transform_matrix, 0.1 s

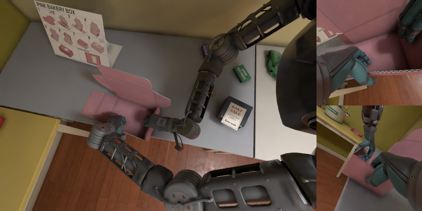R 477 217 828, 35 -1 -94, 93 -4 35, 15, tips 16 35 123, 21 66 125, 4 66 125, -13 66 121. L 624 270 803, -10 19 -98, -34 92 21, 49, tips 15 -14 124, 21 -77 125, 4 -79 124, -12 -74 122. Base. Camera 349 318 1545, 17 -28 -95, -95 -29 -9
right matrix: 0.043 0.934 0.354 0.477 0.999 -0.040 -0.014 0.217 0.001 0.354 -0.935 0.828; gripper: 0.015; thumb: 0.016 0.035 0.123; index: 0.021 0.066 0.125; middle: 0.004 0.066 0.125; ring: -0.013 0.066 0.121
left matrix: -0.935 -0.340 -0.103 0.624 -0.354 0.916 0.190 0.270 0.030 0.214 -0.976 0.803; gripper: 0.049; thumb: 0.015 -0.014 0.124; index: 0.021 -0.077 0.125; middle: 0.004 -0.079 0.124; ring: -0.012 -0.074 0.122
base: 0.000 0.000 0.000

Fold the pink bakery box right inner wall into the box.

right matrix: 0.043 0.977 0.208 0.478 0.999 -0.042 -0.009 0.216 0.000 0.208 -0.978 0.828; gripper: 0.000; thumb: 0.019 0.065 0.109; index: 0.020 0.049 0.119; middle: 0.004 0.058 0.122; ring: -0.013 0.065 0.120
left matrix: -0.934 -0.337 -0.117 0.620 -0.355 0.910 0.214 0.275 0.034 0.241 -0.970 0.793; gripper: 0.050; thumb: 0.015 -0.014 0.125; index: 0.020 -0.079 0.125; middle: 0.004 -0.079 0.125
